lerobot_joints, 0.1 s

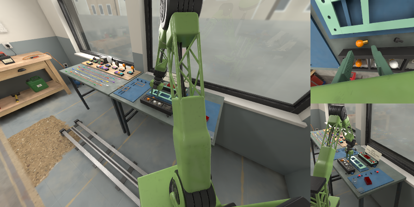R joints 6 33 114 20 32 18, 771 -35 877, 5 17 -98, -65 -74 -16, 49. Torso joints 546. Base. Head -16 42. Camera 20 172 1474, 71 -20 -67, -28 -96 0
{"j1.pos": 6.3, "j2.pos": 33.3, "j3.pos": 114.3, "j4.pos": 19.5, "j5.pos": 32.3, "j6.pos": 18.0, "grip.pos": 47, "t1.pos": 545.8, "forward.pos": 0.0, "left.pos": 0.0, "turn_left.pos": 0.0, "pan.pos": -16.0, "tilt.pos": 42.1}

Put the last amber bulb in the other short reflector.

{"j1.pos": 5.7, "j2.pos": 33.6, "j3.pos": 116.1, "j4.pos": 18.9, "j5.pos": 26.2, "j6.pos": 18.0, "grip.pos": 47, "t1.pos": 545.9, "forward.pos": 0.0, "left.pos": 0.1, "turn_left.pos": 0.0, "pan.pos": -16.0, "tilt.pos": 42.1}
